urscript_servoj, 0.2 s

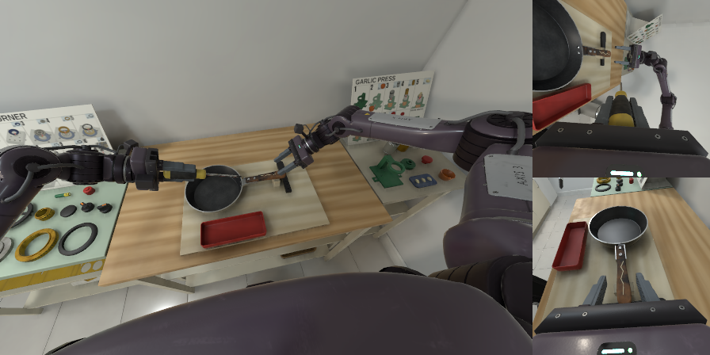R joints 90 52 -111 84 -35 42 -134, 546 -146 120, 0 76 -65, 100 0 0, 52. L joints 31 62 -24 110 -64 35 -46, 453 130 260, 3 -93 -38, 0 -38 93, 29. Torso joints 731. Base. Camera 128 -13 633, 59 -12 -80, -19 -98 0
servoj([1.5688, 0.9031, -1.9445, 1.4663, -0.6137, 0.7260, -2.3366]) # right
rq_move(134) # right
servoj([0.5448, 1.0780, -0.4126, 1.9112, -1.1248, 0.6039, -0.8049]) # left
rq_move(189) # left
set_torso([0.731])
set_base([0.000, 0.000, 0.0000])

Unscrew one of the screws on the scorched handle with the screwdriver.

servoj([1.5698, 0.9048, -1.9443, 1.4683, -0.6143, 0.7260, -2.3364]) # right
servoj([0.8169, 0.9650, -0.6287, 1.8634, -1.2324, 0.4766, -0.8242]) # left
rq_move(255) # left
set_base([0.000, 0.000, 0.0001])
